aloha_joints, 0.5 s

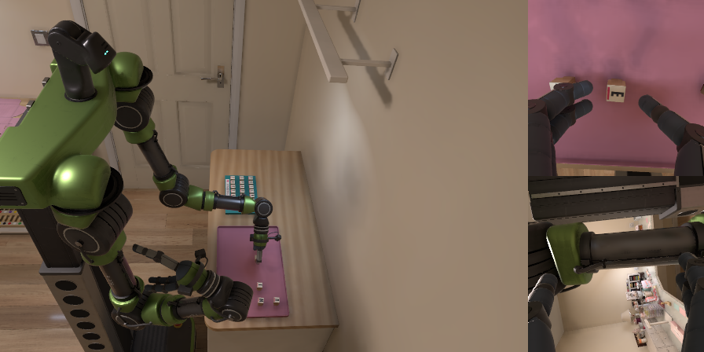R joints 17 0 129 0 108 0, 176 -251 582, -95 29 -11, 10 -3 -99, 126, tips 0 -75 146, 12 74 147, -12 74 147. L joints -1 10 73 39 -85 85, 517 144 59, 0 2 -100, -4 -100 -2, 49, tips 0 33 145, 12 -33 146, -12 -33 146. Torso joints 785. Base. Camera 348 -781 1410, 12 71 -69, 99 -7 10
[-0.023, 0.176, 1.271, 0.684, -1.484, 1.475, 0.39, 0.000, 0.033, 0.145, 0.012, -0.033, 0.146, -0.012, -0.033, 0.146, 0.301, -0.002, 2.248, 0.000, 1.878, 0.004, 1.00, 0.000, -0.075, 0.146, 0.012, 0.074, 0.147, -0.012, 0.074, 0.147, 0.785, 0.000, 0.000, 0.000]

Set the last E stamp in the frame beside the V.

[-0.022, 0.194, 1.183, 0.688, -1.430, 1.431, 0.20, 0.000, 0.020, 0.145, 0.012, -0.019, 0.146, -0.012, -0.019, 0.146, 0.302, -0.002, 2.248, 0.001, 1.878, 0.004, 1.00, 0.000, -0.075, 0.146, 0.012, 0.074, 0.147, -0.012, 0.074, 0.147, 0.785, 0.000, 0.000, 0.000]
